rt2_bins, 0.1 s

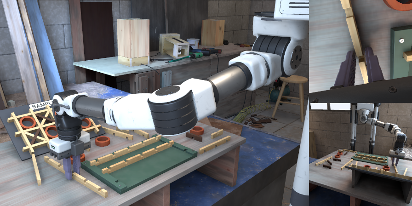R 731 276 15, 0 0 -100, -19 -98 0, 18. Base. Camera 91 888 515, 48 -82 -31, -86 -51 1

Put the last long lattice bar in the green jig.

0 128 128 128 128 128 128 254 128 128 128
